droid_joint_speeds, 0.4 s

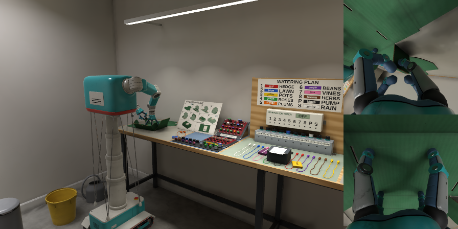R joints 81 2 -112 48 107 -54 9, 472 -1 862, 0 0 -100, 65 76 0, 126, tips 0 -73 123, 73 0 123, 0 73 123, -73 0 123. L joints 36 32 -36 74 -113 61 123, 544 175 908, 26 -51 -82, -8 83 -55, 7, tips 0 1 124, 19 0 91, 0 -20 91, -19 0 91. Torso joints 590. Base. Camera -1204 -1672 1454, 75 63 -20, 64 -77 -2

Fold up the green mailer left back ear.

[0.00, 0.00, 0.00, 0.00, 0.00, 0.00, 0.00, 0.07, 0.000, 0.000, 0.000, 0.000, 0.000, 0.000, 0.000, 0.000, 0.000, 0.000, 0.000, 0.003, 0.40, -0.30, -0.31, -0.27, -0.35, 0.35, 0.47, 0.96, 0.000, -0.003, -0.001, 0.000, 0.000, 0.000, 0.000, 0.000, 0.000, 0.000, 0.000, 0.000, 0.000, 0.000, 0.000, 0.000]
